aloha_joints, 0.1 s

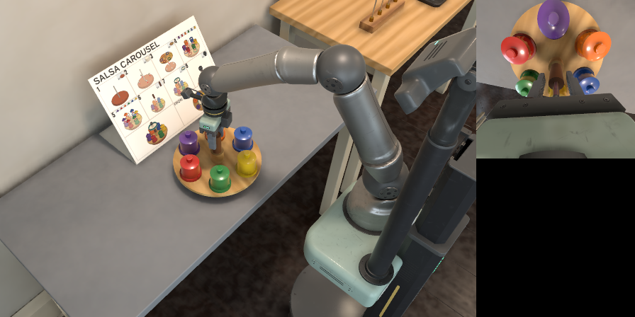R joints -40 21 -25 106 11 55 -9, 489 166 139, 0 0 -100, 35 -94 0, 42. Torso joints 467. Base. Camera -180 816 1203, 42 -47 -78, -74 -67 0
[-0.705, 0.374, -0.432, 1.849, 0.191, 0.960, -0.164, 0.39, 0.467, 0.000, 0.000, 0.000]

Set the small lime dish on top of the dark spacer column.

[-0.708, 0.359, -0.435, 1.839, 0.182, 0.983, -0.157, 0.39, 0.467, 0.000, 0.000, 0.000]
